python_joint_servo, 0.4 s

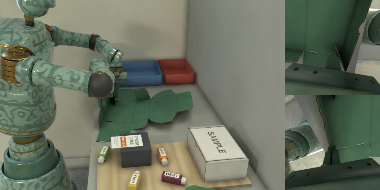R joints 92 21 -98 117 107 -100 49, 381 -35 53, 1 1 -100, 98 -18 1, 2. L joints 81 37 -82 111 108 -104 4, 449 119 50, -3 -11 -99, -98 19 1, 0. Torso joints 248. Base. Camera 438 -1324 714, 9 90 -42, 99 -11 -1
right.servo_j([1.613, 0.359, -1.714, 2.047, 1.869, -1.747, 0.858])
right.gripper.move(0.002)
left.servo_j([1.410, 0.652, -1.437, 1.945, 1.893, -1.808, 0.077])
left.gripper.move(0.000)
torso.move(0.248)
base.move(0.000, 0.000, 0.000)

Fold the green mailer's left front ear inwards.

right.servo_j([1.618, 0.349, -1.720, 2.033, 1.886, -1.756, 0.856])
right.gripper.move(0.000)
left.servo_j([1.511, 0.785, -1.388, 1.968, 2.030, -1.840, 0.075])
